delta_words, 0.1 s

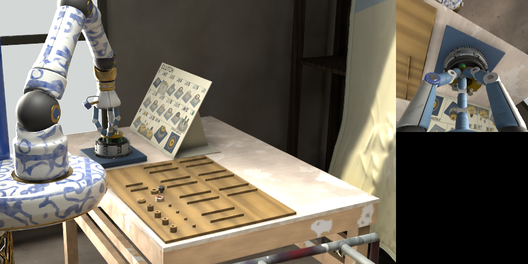R -301 601 2014, 2 100 2, -39 -1 92, 7, tips 0 -11 147, 10 6 146, -10 7 146. Base. Camera 708, 0 29 96, 100 -1 0

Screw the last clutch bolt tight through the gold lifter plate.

R right 0 cw 26 close 7t500508496i490496495m510494494 B500500500
